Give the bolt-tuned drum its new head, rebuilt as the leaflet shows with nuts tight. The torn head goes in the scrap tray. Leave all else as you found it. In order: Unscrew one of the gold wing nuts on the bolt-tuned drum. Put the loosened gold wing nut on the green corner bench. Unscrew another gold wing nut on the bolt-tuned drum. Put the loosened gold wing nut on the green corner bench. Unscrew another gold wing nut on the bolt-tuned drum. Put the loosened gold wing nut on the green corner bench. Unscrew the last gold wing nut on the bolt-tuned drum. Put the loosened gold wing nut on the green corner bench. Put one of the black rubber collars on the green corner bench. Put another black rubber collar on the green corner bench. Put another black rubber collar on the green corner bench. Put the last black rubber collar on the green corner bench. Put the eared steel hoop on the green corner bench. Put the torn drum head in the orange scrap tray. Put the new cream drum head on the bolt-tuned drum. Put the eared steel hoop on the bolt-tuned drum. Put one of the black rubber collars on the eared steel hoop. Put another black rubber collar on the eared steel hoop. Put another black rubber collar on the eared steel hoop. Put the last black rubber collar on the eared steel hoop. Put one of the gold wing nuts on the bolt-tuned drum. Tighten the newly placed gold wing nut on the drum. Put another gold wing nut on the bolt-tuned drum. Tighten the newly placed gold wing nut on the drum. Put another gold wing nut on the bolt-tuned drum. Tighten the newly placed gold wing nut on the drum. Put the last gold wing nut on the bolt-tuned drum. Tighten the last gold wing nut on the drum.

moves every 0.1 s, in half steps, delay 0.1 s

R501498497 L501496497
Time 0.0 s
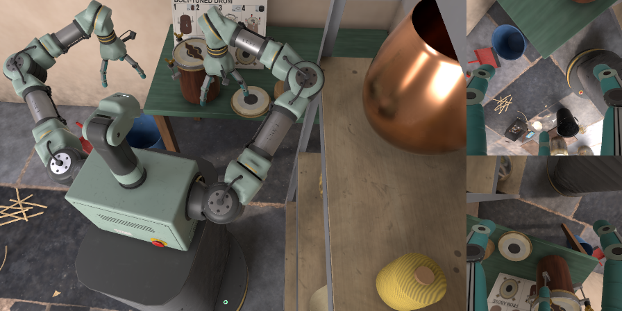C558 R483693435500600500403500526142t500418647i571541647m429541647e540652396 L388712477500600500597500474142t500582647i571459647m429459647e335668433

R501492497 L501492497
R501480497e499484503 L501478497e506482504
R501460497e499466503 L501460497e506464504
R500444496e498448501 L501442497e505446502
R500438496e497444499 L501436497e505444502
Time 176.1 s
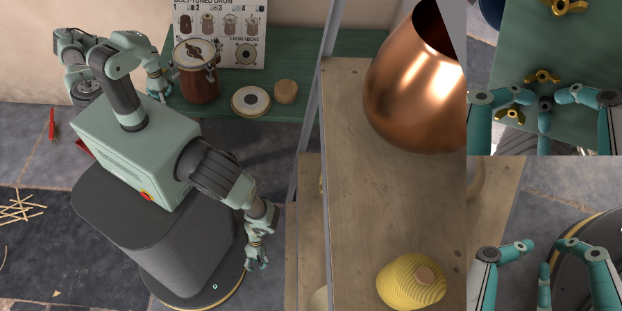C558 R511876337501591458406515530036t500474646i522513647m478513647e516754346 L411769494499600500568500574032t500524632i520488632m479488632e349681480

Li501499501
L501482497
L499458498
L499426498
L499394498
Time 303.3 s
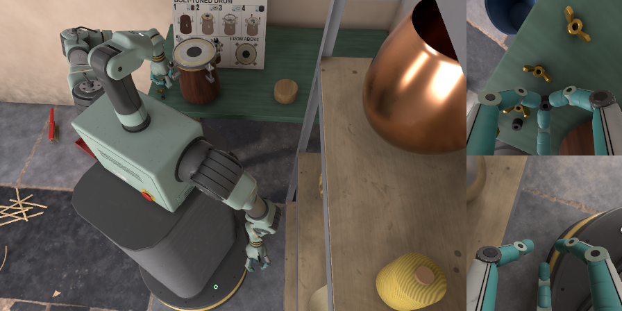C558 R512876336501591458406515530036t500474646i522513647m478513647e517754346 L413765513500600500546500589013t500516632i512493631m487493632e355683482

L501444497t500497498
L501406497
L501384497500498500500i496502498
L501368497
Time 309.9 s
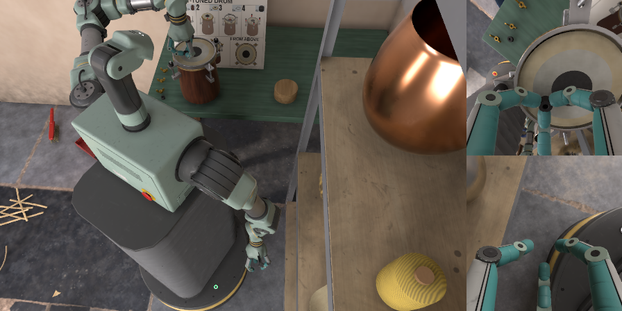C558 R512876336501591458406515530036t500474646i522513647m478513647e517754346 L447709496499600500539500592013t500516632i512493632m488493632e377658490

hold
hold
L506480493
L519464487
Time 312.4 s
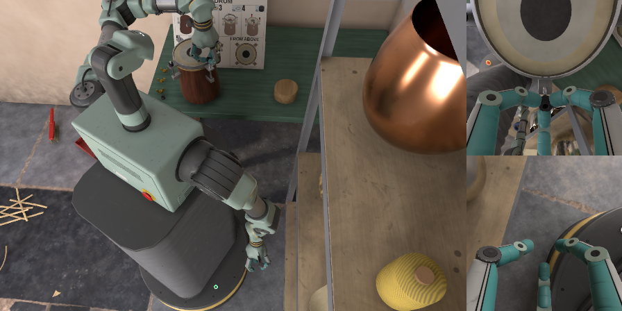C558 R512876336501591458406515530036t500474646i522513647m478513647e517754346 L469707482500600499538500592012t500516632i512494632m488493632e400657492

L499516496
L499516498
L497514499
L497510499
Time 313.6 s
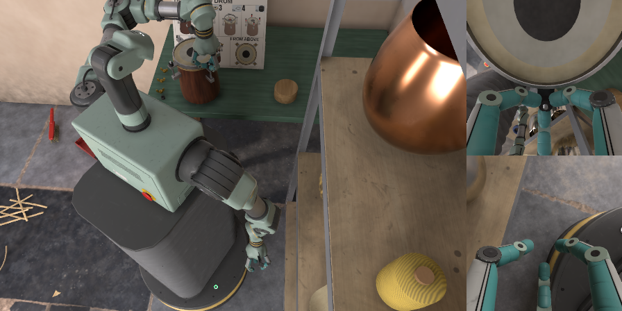C558 R512876336501591458406515530036t500474646i522513647m478513647e517754346 L469715482500600500538500592012t500516632i512494632m488493632e400662492

hold
Lt500497499m504504497
hold
hold
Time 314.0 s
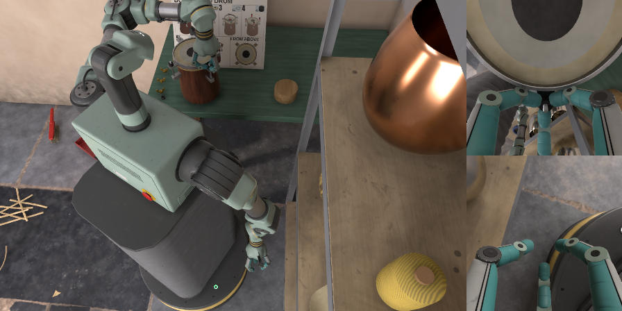C558 R512876336501591458406515530036t500474646i522513647m478513647e517754346 L469715482500600500538500592013t500516632i511494632m488494632e400662492

Lt500498499i498502499m502502499
Lt500500499i500500501m500499500
L499496496t500501500i501499500m499499500
Lt500503500i503498500m498498500
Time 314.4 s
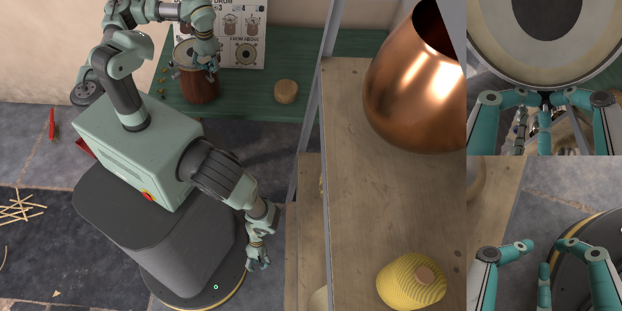C558 R512876336501591458406515530036t500474646i522513647m478513647e517754346 L469715482500600500538500592015t500517632i512493632m487493633e400662492

Lt500504500i504498500m497498500
Lt500508500i508495500m492495500
Lt500505500i507496500
Lt500503500
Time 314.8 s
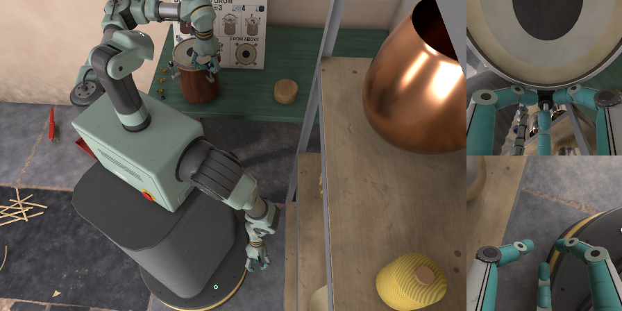C558 R512876336501591458406515530036t500474646i522513647m478513647e517754346 L469715482500600500538500592029t500524632i519489632m481489632e400662492

Li503498500
hold
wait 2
L497486499
L497464499
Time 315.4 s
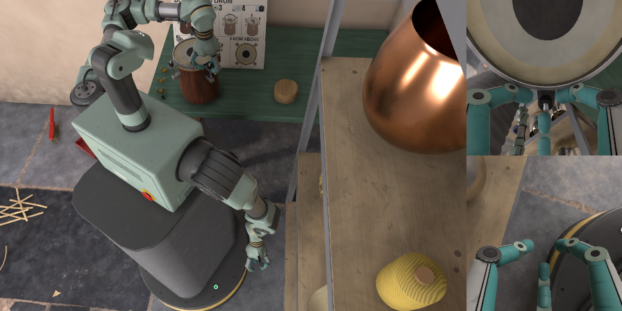C558 R512876336501591458406515530036t500474646i522513647m478513647e517754346 L469715482500600500538500592033t500525632i522488632m479488632e400662492

L478448504500502500500
L445444512500504500500
L407456519500506500500
L383466524500508500500
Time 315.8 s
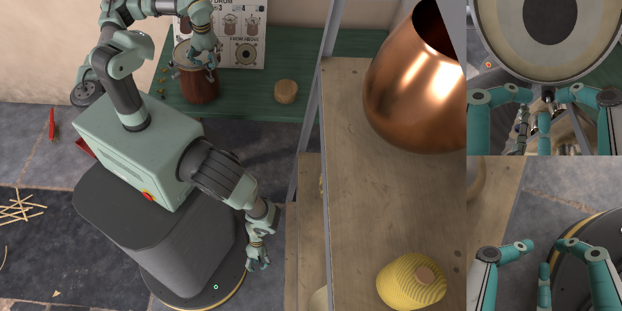C558 R512876336501591458406515530036t500474646i522513647m478513647e517754346 L464707483500600501540500592033t500525632i522488632m479488633e393656492

L375476525500510500500
L374480527500510500500
L376486527498508501500
L376494527499508503500
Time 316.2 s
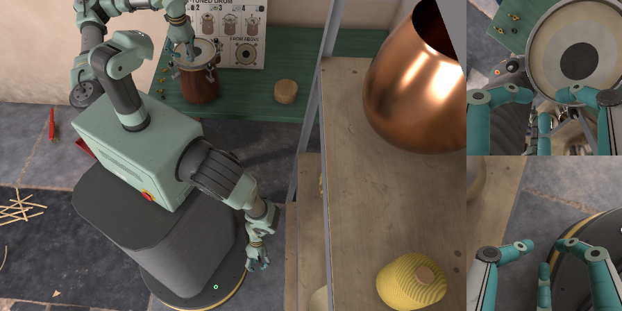C558 R512876336501591458406515530036t500474646i522513647m478513647e517754346 L443703488500600501545499589033t500525632i522488632m479488632e370655488

L381514525501508502500
L387538522501510502500
L403566519500510500500
L420588514500508500500
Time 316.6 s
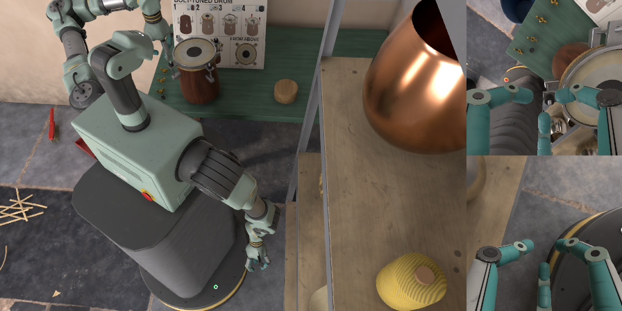C558 R512876336501591458406515530036t500474646i522513647m478513647e517754346 L422707493500600500549500587033t500525632i522488632m479488632e351659481

L444606510500508500500
L464616507501508502500
L480622503501508502500
L489624500502508499500
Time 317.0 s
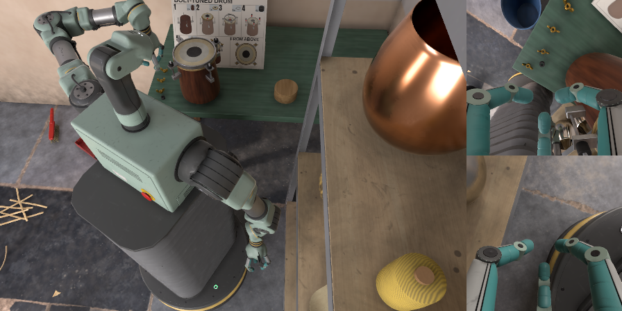C558 R511876336501591458406515530036t500474646i522513647m478513647e517754346 L412726495500600500554500584033t500525632i522488632m479488632e344667477

L495624498502508499500
L497624497502510499500
L501614497500508500500
L501602497500508500500
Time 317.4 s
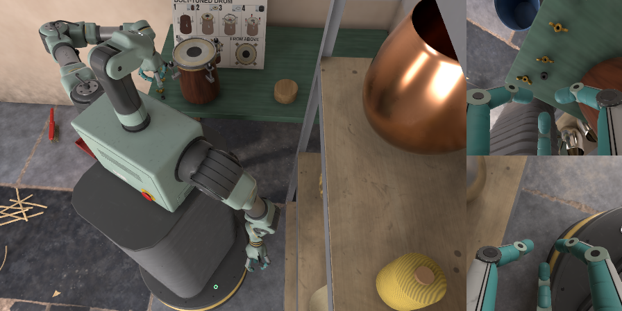C558 R512876336501591458406515530036t500474646i522513647m478513647e517754346 L411748495499600500558500581033t500525632i522488632m479488632e345675478

L501582497
L501562497502504499500
L500540496
hold
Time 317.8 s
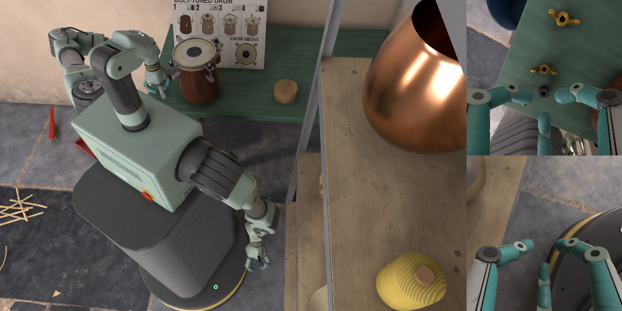C558 R512876336501591458406515530036t500474646i522513647m478513647e517754346 L411763495499600500561501580033t500525632i522488632m479488632e348681478

L499504498
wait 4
L501496497
hold
hold
L500504496500510500500t500494500i493504500m507504500
L499512492500518500500i491505500m509505500
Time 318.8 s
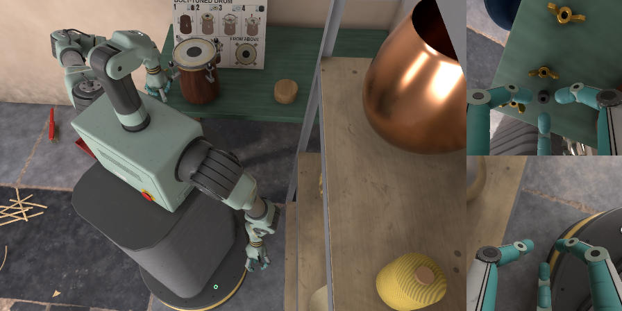C558 R512876336501591458406515530036t500474646i522513647m478513647e517754346 L411765495500600500561500579033t500525632i522488632m479488632e348681478

L497520492500518500500i494503500m504502500
L498520494t500497500i496502500m504502500
Lt500497500i498501500
L501504497t500497500
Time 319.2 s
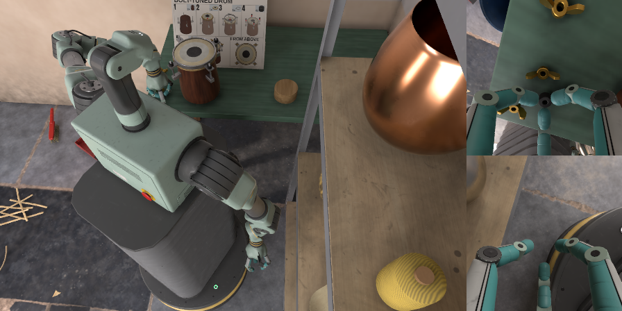C558 R512876336501591458406515530036t500474646i522513647m478513647e517754346 L411768494500600500568500574018t500518632i514492632m485492633e348682478

Lt500501500m501501499
Lt500499499i496502498m504502498
L501492497t500498498i495503497m505503497
L501486497t500498499i497502498m504502498
